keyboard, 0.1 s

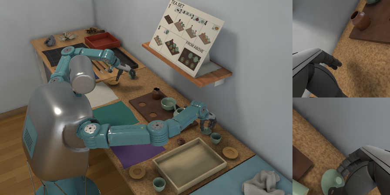R 353 1069 1184, 0 100 0, 85 0 53, 37, tips 15 21 124, 21 73 125, 4 73 125. L -131 1005 1600, -2 98 19, -97 2 -23, 96, tips 15 10 124, 21 -103 125, 4 -105 125. Base. Camera 1098, 1 59 81, 100 -1 0

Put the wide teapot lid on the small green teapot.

R> x1 L> a13 f4 w11 k2 q2 x1 middle 0 -1 0
